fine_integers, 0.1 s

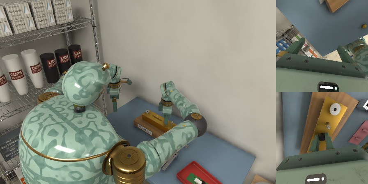R 549 -60 952, -1 0 -100, -82 -57 1, 21. L 429 216 1007, 1 0 -100, -74 -67 -1, 110. Base. Camera -195 -528 1714, 62 56 -55, 67 -74 -1
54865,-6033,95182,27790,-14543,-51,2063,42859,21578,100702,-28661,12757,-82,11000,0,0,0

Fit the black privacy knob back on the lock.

54827,-6032,95421,27793,-14558,-54,0,42820,21578,100716,-28659,12757,-87,11000,-6,-15,-2
